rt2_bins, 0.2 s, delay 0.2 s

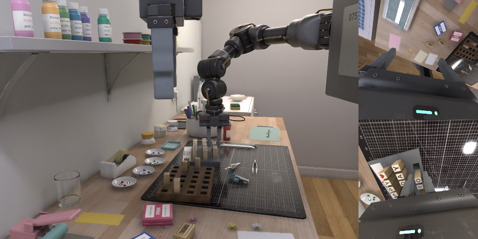R 427 -412 769, 0 1 -100, -100 5 0, 24. L 559 298 1071, 0 0 -100, 0 -100 0, 110. Base. Camera 537 675 1106, 2 -98 -22, -100 -2 -2

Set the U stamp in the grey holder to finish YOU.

0 140 150 141 128 128 155 199 128 128 128 128 128 128 0 128 128 128
